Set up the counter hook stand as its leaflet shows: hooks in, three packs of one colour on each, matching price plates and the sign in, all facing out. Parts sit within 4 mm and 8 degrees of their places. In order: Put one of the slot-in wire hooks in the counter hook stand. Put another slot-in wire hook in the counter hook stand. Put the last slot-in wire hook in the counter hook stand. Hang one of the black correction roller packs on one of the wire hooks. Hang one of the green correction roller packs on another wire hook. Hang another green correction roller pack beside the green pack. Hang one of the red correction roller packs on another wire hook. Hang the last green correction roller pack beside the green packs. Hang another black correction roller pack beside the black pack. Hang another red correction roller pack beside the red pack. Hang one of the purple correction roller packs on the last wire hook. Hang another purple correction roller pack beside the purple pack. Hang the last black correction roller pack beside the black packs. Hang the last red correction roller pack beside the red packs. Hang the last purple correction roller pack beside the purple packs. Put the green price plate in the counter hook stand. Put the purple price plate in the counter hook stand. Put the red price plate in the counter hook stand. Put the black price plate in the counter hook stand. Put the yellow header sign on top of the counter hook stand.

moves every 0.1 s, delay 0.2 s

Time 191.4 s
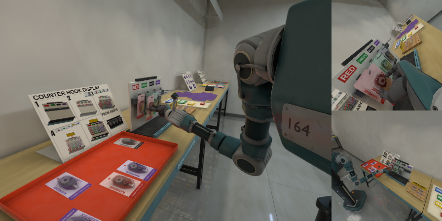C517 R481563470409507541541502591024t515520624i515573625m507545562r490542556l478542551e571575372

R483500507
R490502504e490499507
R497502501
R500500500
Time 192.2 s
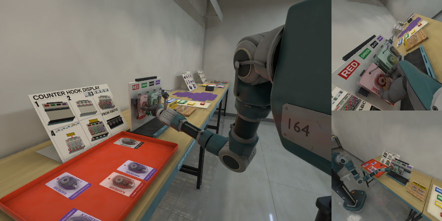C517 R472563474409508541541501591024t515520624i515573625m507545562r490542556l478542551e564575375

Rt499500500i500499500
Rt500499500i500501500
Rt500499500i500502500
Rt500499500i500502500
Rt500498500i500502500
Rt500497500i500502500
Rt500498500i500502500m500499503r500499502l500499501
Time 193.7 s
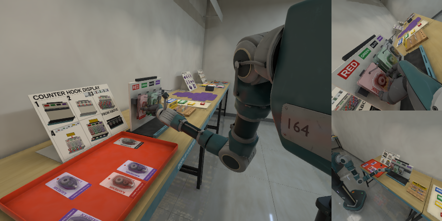C517 R472563474409508541541501591030t515516624i515578625m506544574r490540564l479539559e564575375

Rr500500502
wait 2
R511499494
R522500488
R534501482
R537501478500501499500t500498500i500502500
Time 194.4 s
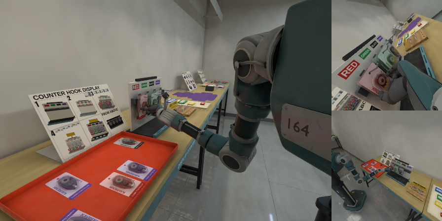C517 R475563473409508541541501591030t515516624i515578625m506544574r490540566l479539559e568575373

R530502473500503497500e527500476
R516503470499505495500
R496505466499508491500
R479506462498511488500
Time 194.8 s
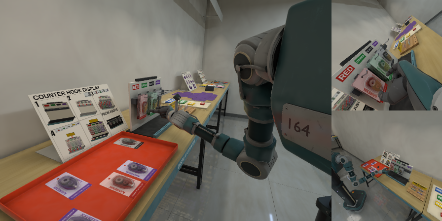C517 R488564466410509542543501590032t515514624i515579625m506544574r490540566l479539559e578575366

R464506457496514485500e456516477
R456505453495515482500e458509497
R454503451493513480500e463502519
R455503451490511479500e460498531
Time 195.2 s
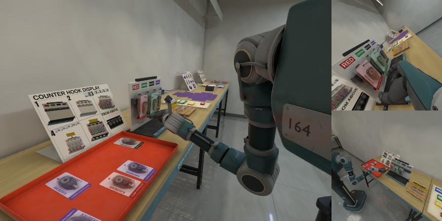C517 R480567448422527556557495582033t515514624i515580625m506544574r490540566l479539559e565581354

R456503451487508478500e447498520
R456504452484505477500e435497503
R456504452481502476500
R457503453479500476500
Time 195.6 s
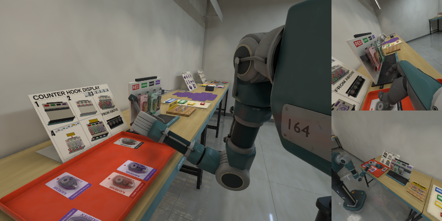C517 R464570428443556560565486574033t515514624i515580625m506544574r490540566l479539559e545580360

R458504452479499478500e431484478
R459505452480499480500
R460507450481498482500
R461508449482496484500
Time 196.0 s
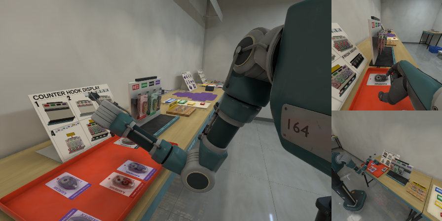C517 R448573408468585542561485578033t515514624i515580625m506544574r490540566l479539559e518574351

R463509448483495486500
R464510448485494488500e461473467
R467511449486494490500e467473466
R470511451487494493500e473475472
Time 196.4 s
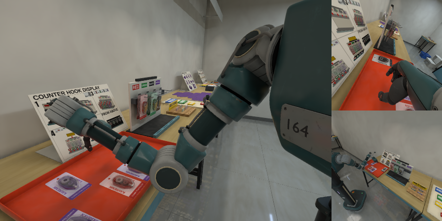C517 R434577386488597520554490584033t515514624i515580625m506544574r490540566l479539559e500564339

R476512461490495495500
R483514472493496497500
R491516484496497499500e494493499
R496516492e499499502
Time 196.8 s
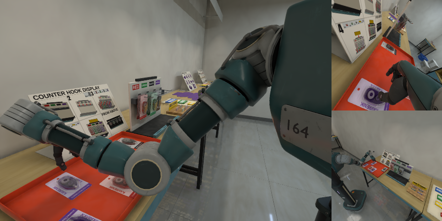C517 R423582369497600505547497588033t515514624i515580625m506544574r490540566l479539559e493557331

R500510498499500500500
hold
R501499499
hold
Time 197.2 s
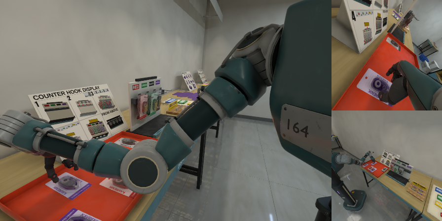C517 R421588364499600501545499589033t515514624i515580625m506544574r490540566l479539559e492555330

hold
R501506499
R501514499
R501518499
R501515499
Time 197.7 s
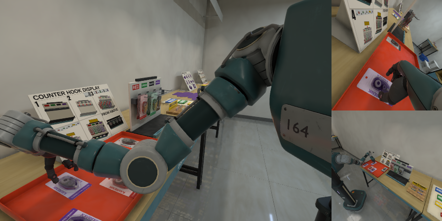C517 R421590364499600501545500589033t515514624i515580625m506544574r490540566l479539559e492556330

R501508499
hold
hold
R502499499t500503500i500497500
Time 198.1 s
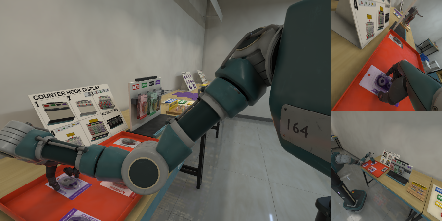C517 R421595364499600501545500589033t515514624i515580625m506544574r490540566l479539559e492556330

Rt500505500i500495500
Rt500505500i500495500
Rt500504500i500495500
Rt500504500i500495500
Rt500499500i500499500
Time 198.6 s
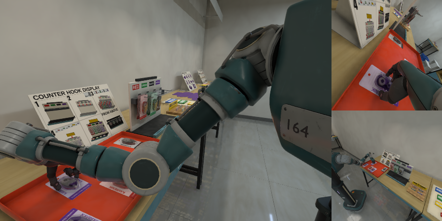C517 R421595364499600501545500589026t515518624i515575626m506544574r490540566l479539559e493556330

Rt500506499i501492499m500500499r500500499
Rt501514498i502485497m500500497r500500497l500500498
Rt501520496i502480495l501500497
Rm500500497r500500497
Rt501521495i502480495m500500497r500500497l501501497
Rt502521495m500500497r500500497
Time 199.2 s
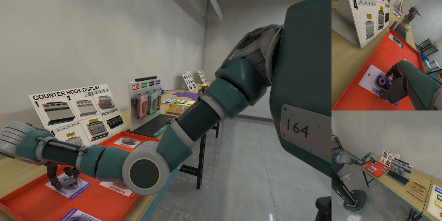C517 R421595364499600501545500589023t515520624i515572625m506544571r490540563l479539557e493556330

Rm500500497r500500497l500500498
Rm500500497r500501497l500500498
hold
Rm500500497r500501498l500501498
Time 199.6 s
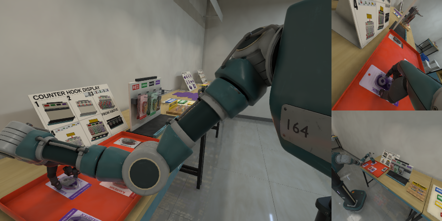C517 R421595364499600501545500589023t515520624i515572625m506544567r490540560l479539554e493556330

hold
hold
R502489499m500501499r499501499l500501499
R502479500
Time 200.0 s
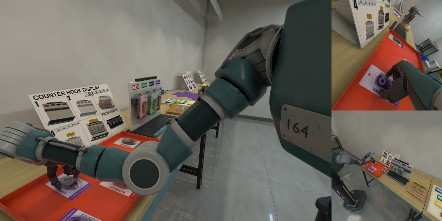C517 R421595364499600501545500589023t515520624i514572625m506544564r490541558l479540552e493556330

R506471504501499503500
R512471510502499507500t501521495r500501499l500501499
R522475519504498512500
R531479528506497518500
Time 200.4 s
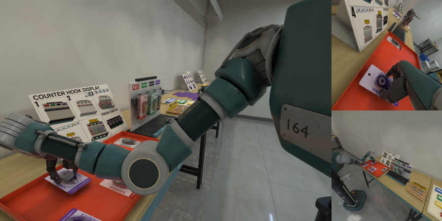C517 R422587365496600502545500590024t515520624i514572625m506545563r490542557l478541551e495558330

R540481536508496523500
R545480541509496525500
R547480543509496526500e561532517
R546479543509495527500e565527521
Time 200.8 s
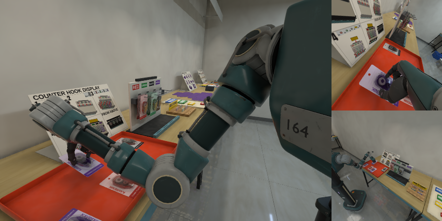C517 R431579376474596506540505591024t515520624i514572625m506545563r490542556l478542551e507569333

R546479544510495527500e575522538
R546479544510496528500e587513556
R545480543510496528500e598499566
R544480542509495527500e601485556
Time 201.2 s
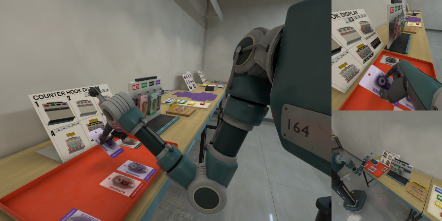C517 R450569397436575514530508595024t515520624i514572625m506545563r490542556l478542551e543581350

R543481541509494527500e595476533
R543481542509495527500e588470518
R544481543509495528500e578465509
R543482543509495527500e560471496
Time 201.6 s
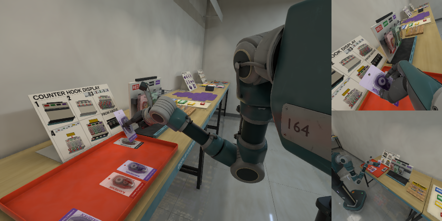C517 R466561415411543514519508598024t515520624i514572625m506545563r490542556l478542551e581573368

R541485540509496525500e535485482
R536487536508497523500e514499477
R529491528506497518500e501506481
R521493521504498513500
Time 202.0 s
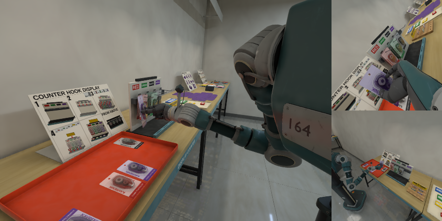C517 R482552432401507510510504599024t515520624i514572625m506545563r490542556l478542551e599565365

R511496511503499508500
hold
R499500499
hold
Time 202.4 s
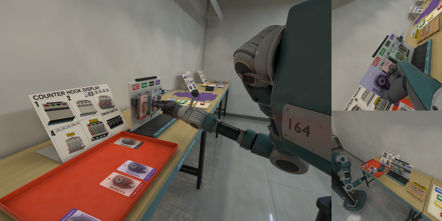C517 R489549440401489507507501600024t515520624i514572625m506545563r490542556l478542551e598567361

R500500499
hold
R499500499
R498501499
hold
